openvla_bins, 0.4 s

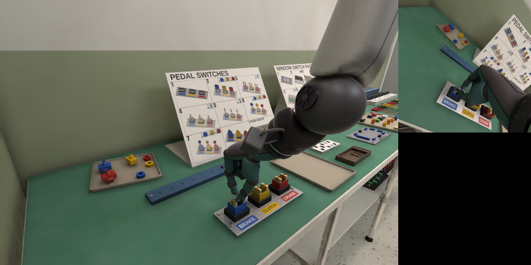R 79 118 426, -3 91 40, -58 -34 74, 0, tips 16 35 124, 17 56 126, 6 44 67, -10 42 59, -22 41 54. Base. Camera 330, 0 -93 -36

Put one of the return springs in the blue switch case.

127 134 130 128 128 128 0 128 128 128 128 128 128 128 128 128 128 128 128 128 128 128 128 128 128
